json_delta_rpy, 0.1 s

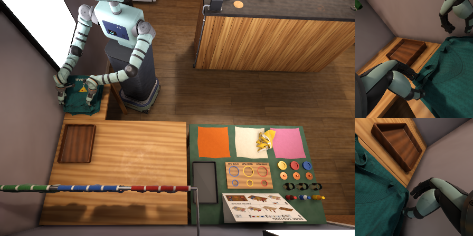R 646 -234 115, -3 -22 -97, 98 16 -7, 35, tips 13 15 104, 18 63 105, 4 63 105. L 575 -48 113, -5 -21 -98, -99 -8 7, 36, tips 13 -15 105, 18 -64 105, 4 -63 105. Base. Camera 1000 768 1495, -36 -9 -93, -35 94 4

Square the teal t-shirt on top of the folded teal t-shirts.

{"right": {"position": {"x": -6.9, "y": -1.2, "z": 7.4}, "rotation": {"roll": 0.3, "pitch": -1.9, "yaw": 0.1}, "grip": 0.43}, "left": {"position": {"x": -6.7, "y": -0.9, "z": 7.4}, "rotation": {"roll": 0.1, "pitch": -1.8, "yaw": 0.0}}}
